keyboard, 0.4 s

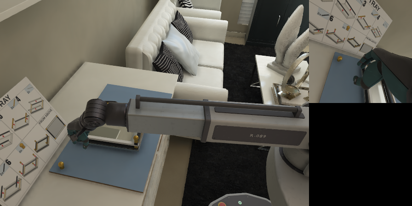R -263 716 643, 1 100 0, -79 1 62, 33, tips 15 23 122, 24 72 122, 6 71 123, -9 32 78, -18 32 70. Base. Camera 839, 1 63 78, 100 -2 0

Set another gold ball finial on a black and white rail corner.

> a64 f36 s22 q7
